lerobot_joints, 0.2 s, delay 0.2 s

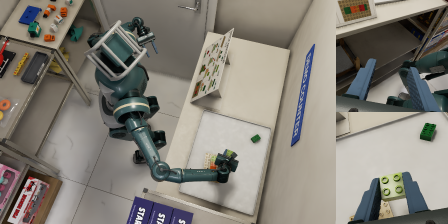R joints 59 77 -69 69 -43 63 -81, 509 -464 126, 44 62 -65, 82 -58 0, 31. L joints -44 31 45 137 -68 87 -68, 220 249 144, 23 -85 -47, -97 -26 0, 46. Torso joints 383. Base. Camera 170 -853 1741, 4 40 -92, 98 -20 -5
{"right_j1.pos": 58.9, "right_j2.pos": 76.9, "right_j3.pos": -68.8, "right_j4.pos": 68.7, "right_j5.pos": -42.7, "right_j6.pos": 62.9, "right_j7.pos": -81.5, "right_grip.pos": 28, "left_j1.pos": -43.6, "left_j2.pos": 31.3, "left_j3.pos": 44.9, "left_j4.pos": 137.2, "left_j5.pos": -68.3, "left_j6.pos": 86.7, "left_j7.pos": -68.4, "left_grip.pos": 42, "t1.pos": 382.9, "forward.pos": 0.0, "left.pos": 0.0, "turn_left.pos": 0.0}

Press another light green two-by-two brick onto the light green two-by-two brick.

{"right_j1.pos": 54.3, "right_j2.pos": 83.7, "right_j3.pos": -68.1, "right_j4.pos": 72.7, "right_j5.pos": -37.7, "right_j6.pos": 73.6, "right_j7.pos": -94.8, "right_grip.pos": 0, "left_j1.pos": -43.6, "left_j2.pos": 31.3, "left_j3.pos": 44.8, "left_j4.pos": 137.2, "left_j5.pos": -68.3, "left_j6.pos": 86.7, "left_j7.pos": -68.4, "left_grip.pos": 42, "t1.pos": 382.9, "forward.pos": 0.1, "left.pos": 0.1, "turn_left.pos": 0.0}
